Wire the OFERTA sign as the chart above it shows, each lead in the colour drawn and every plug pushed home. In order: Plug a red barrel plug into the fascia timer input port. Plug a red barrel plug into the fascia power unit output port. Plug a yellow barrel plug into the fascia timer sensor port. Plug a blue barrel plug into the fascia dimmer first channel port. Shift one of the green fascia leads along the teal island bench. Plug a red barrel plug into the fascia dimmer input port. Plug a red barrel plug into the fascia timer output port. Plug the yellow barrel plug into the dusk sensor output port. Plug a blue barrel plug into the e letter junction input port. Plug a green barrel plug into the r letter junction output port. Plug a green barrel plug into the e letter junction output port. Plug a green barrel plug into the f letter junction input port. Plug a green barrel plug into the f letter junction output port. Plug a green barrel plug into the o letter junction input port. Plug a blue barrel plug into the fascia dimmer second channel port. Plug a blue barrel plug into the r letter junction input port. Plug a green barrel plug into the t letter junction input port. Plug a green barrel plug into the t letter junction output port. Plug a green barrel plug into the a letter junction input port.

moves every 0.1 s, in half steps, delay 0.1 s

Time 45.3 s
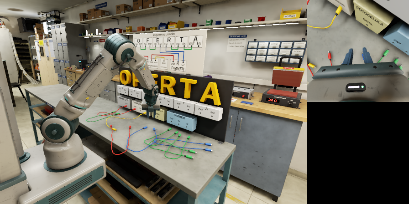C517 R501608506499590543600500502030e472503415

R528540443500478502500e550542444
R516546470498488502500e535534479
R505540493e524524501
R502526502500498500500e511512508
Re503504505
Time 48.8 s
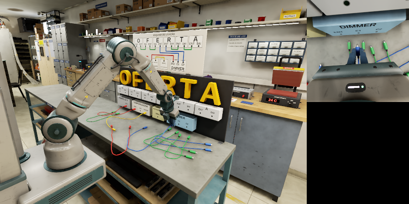C517 R535616493528590532575500433012e470504428

R516512518
R505504509
hold
hold
hold
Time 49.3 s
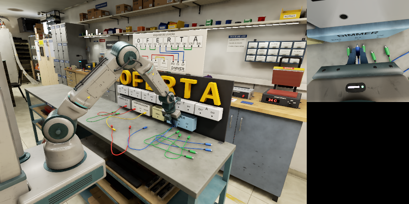C517 R537617496529590532574500433012e471506430

hold
hold
R508500501500500502500
R516500504497500504500
R517500508
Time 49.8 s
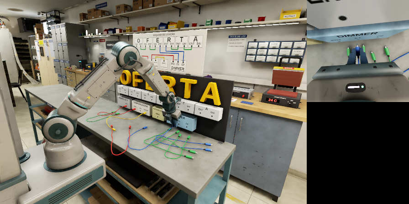C517 R539617496528591531574500433012e473508430

R515500512
R512500514
R512500514
R516498516
R517500521500500498500
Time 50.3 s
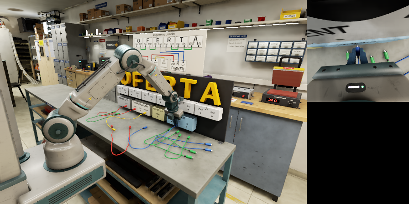C517 R541617498527592530574500433012e475510432

R518500519
R512500514
R504498503
R499498496
R497498495
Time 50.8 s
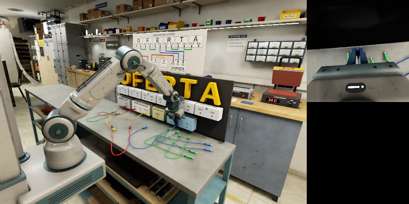C517 R542617499527592530574500433012e475511433

R497498495
hold
hold
hold
R497498495500500500519
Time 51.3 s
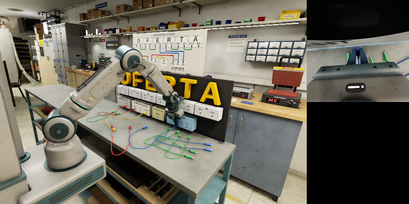C517 R542617499528591531574500433012e474510433

hold
hold
hold
R498500500500500500495
R495484495
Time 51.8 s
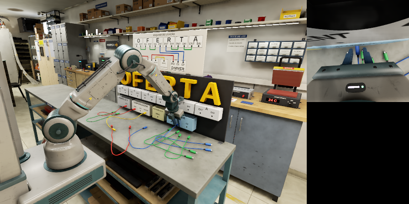C517 R542617499528591531574500433031e474510432

R489466490500502500500
R482438481498514502500
R474422472497528504500
R456432464497544504500
R440458451495556505500
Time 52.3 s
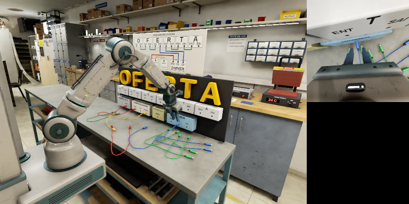C517 R536603493532592525562500421026e462499432

R428480448495562507500e414456521
R427488446497566508500
R427496442497566506500
R425500443497566506500
R423504443499566508500
